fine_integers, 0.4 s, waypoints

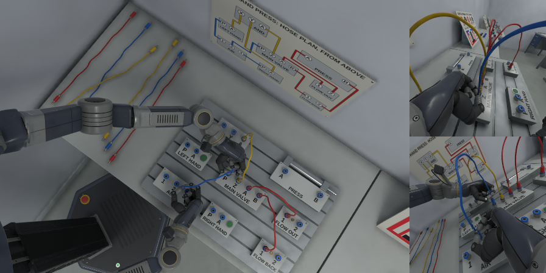R 399 -59 90, 12 90 -41, 98 -16 -7, 2, tips 17 34 106, 19 57 108, 7 45 63, -10 43 56, -22 41 51. L 554 -107 76, -39 -56 -73, -81 58 -2, 0, tips 20 -39 104, 19 -51 106, 6 -44 71, -10 -41 63, -21 -39 58. Base. Camera 423 -157 1237, 10 17 -98, 87 -50 0
39935,-5873,9002,-16709,-13561,-10048,229,1745,3381,10640,1875,5733,10808,678,4486,6330,-970,4262,5586,-2197,4112,5094,55436,-10658,7622,11099,-21759,4580,0,1958,-3862,10410,1946,-5096,10626,586,-4353,7140,-1013,-4060,6316,-2148,-3924,5752,0,0,0

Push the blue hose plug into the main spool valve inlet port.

40068,-5904,8968,-16711,-13551,-10033,0,1842,3934,10400,1938,5274,10559,680,4484,6340,-979,4275,5573,-2166,4105,5106,55171,-10494,6044,11151,-21760,4384,17,1875,-4660,10165,2133,-4226,10263,633,-4360,6676,-1010,-4059,5981,-2064,-3974,5478,-5,4,1
